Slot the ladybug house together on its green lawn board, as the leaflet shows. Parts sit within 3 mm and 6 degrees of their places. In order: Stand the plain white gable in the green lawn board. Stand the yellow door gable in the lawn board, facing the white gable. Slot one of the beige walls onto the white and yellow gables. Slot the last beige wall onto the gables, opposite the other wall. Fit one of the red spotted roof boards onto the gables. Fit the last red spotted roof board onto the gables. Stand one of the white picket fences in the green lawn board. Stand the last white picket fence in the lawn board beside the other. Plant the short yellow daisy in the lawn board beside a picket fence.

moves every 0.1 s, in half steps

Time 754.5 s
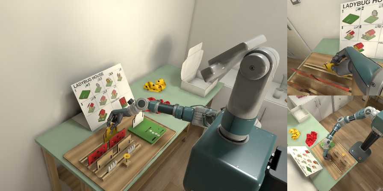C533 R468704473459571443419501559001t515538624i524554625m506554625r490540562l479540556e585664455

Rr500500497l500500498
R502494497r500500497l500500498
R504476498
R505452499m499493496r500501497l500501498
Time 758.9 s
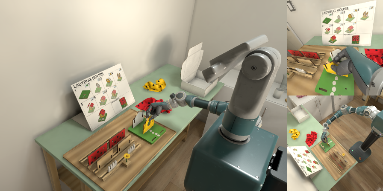C533 R522703495453569445422497562000t517539624i521554625m509554624r490543556l478542551e623653454

R502522497
hold
hold
R502510492t500523490i500486494m497488494
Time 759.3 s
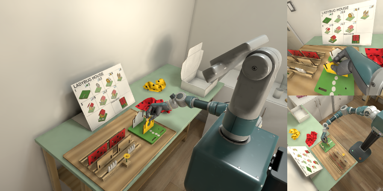C533 R522704495453569444422497562000t517539624i520554625m509554624r490543556l478542551e622654454

R504506493t500508497i500495498m499496498
R504504493t500499500i499501500m500501500
R501500494t500499500i499501500m500501500
Rt500499500i499502500m500501500
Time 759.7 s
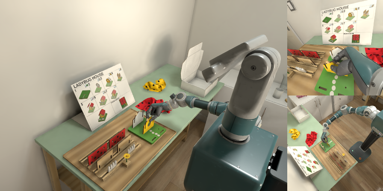C533 R522704494454569444422497562004t517537624i521556625m509556625r490543556l478542551e623654454

Rt500498500i499502500m500502500
Rt499495500i499506500m500506500r500499501l500499501
Rt498492500i501507500m500508500r500500503l501497503
Rt498494500i501506500m499507500r500499504l500499504
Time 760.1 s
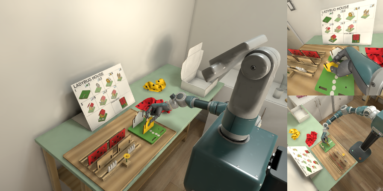C533 R522704494454569444421498562013t517532624i521561625m508561625r490542557l478540552e623653454

Ri501504500r500497505l500499503
R500496496i501502500r500498506l500501504
R502480497i502501500m499500500
R501464498r500501503l500500503
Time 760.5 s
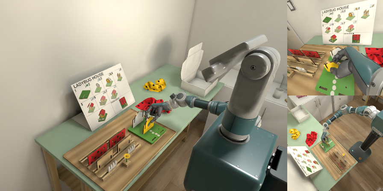C533 R522703494454569444421498562020t515529624i522564625m507565625r490540564l478540557e624653454

R499456495503500499500r500500502
R491458488504498498500
R481462477510498492500l501500501
R471468466516500486500
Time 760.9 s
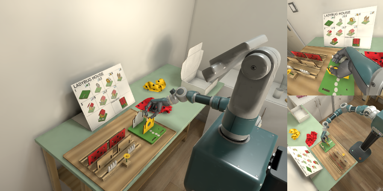C533 R521695492456572446421498561021t515529624i523564625m507565625r490540566l478539558e626647456

R463476454522500483500
R456486445526500481500l500499501
R451492442528500477500
R451496442528500477500
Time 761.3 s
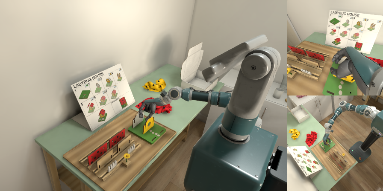C533 R512692483468586460420498560021t515529624i523564625m507565625r490540566l479539559e624641459

R451500442528500477500
R451504442531500477500
R450506444531500477500
R450508444530500478500
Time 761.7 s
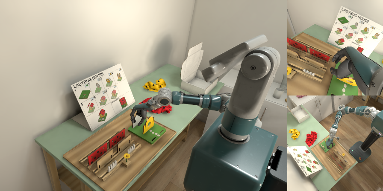C533 R502693472484596479420499560021t515529624i523564625m507565625r490540566l479539560e613648461

R452510445528500477500
R452512445529500476500
R453518446528498477500
R457524448527498479500
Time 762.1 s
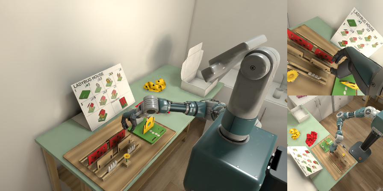C533 R493696461500600500419500559021t515529624i523564625m507565625r490540566l479539560e594657460

R463532457523500481500
R470534465518500485500
R483524478511500493500
hold
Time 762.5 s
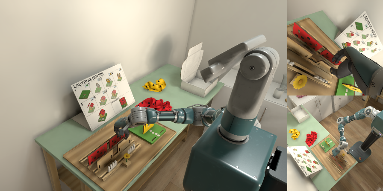C533 R486703455510599513419501559021t515529624i523564625m507565625r490540566l479539560e582662456

hold
hold
R502516501
R502532504499500497500t500501500i500499500m500499500
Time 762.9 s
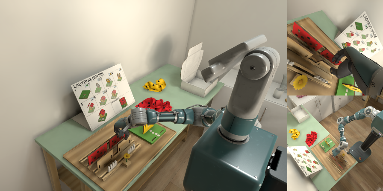C533 R487704455510599513419500559021t515529624i523564625m507565625r490540566l479539560e582663456

R505536503t500503500
R503530502t500501500i500498500
R503524502t500501500i500499500
R503520502t500507498i500496499m499497499r500500498l500501498e506498501
